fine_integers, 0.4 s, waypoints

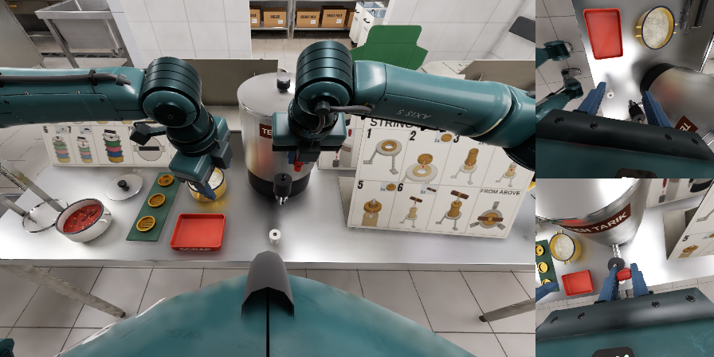R 442 -63 253, 39 0 -92, 0 -100 0, 21. L 409 100 228, 24 -5 -97, 92 -31 24, 64. Base. Head 0 48. Camera 108 0 561, 67 0 -74, 0 -100 0
44227,-6251,25284,30789,33,6184,2149,40865,10034,22807,23899,17257,2426,6438,0,0,0,4,8384

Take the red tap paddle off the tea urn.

40431,-13678,22213,31044,3074,6182,1040,43608,1043,22166,24971,17984,667,6438,-12,-15,0,7,8366
